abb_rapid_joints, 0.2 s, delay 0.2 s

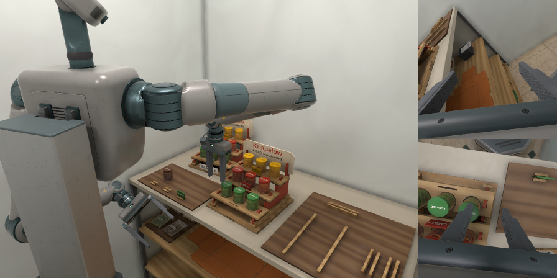R joints 90 49 -119 130 -109 69 -75, 440 -239 1026, 0 0 -100, 35 94 0, 58. L joints -24 2 -16 111 -121 84 -123, 210 -79 869, -15 -88 -44, -78 38 -50, 128. Torso joints 918. Base. Camera -537 -611 1629, 85 35 -38, 37 -93 -2
T_ROB_R: MoveAbsJ [90.4,48.6,-118.6,129.5,-109.1,68.5,-74.8], vmax, fine, tool0;
T_ROB_R: g_MoveTo 58.0;
T_ROB_L: MoveAbsJ [-24.0,1.8,-16.2,111.4,-121.0,83.6,-123.3], vmax, fine, tool0;
T_ROB_L: g_MoveTo 128.0;
Set_torso [918.1];
Set_base [0.0,0.0,0.0];

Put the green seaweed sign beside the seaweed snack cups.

T_ROB_R: MoveAbsJ [84.2,31.7,-115.4,127.1,-112.3,71.1,-59.6], vmax, fine, tool0;
Set_base [0.0,0.1,0.0];
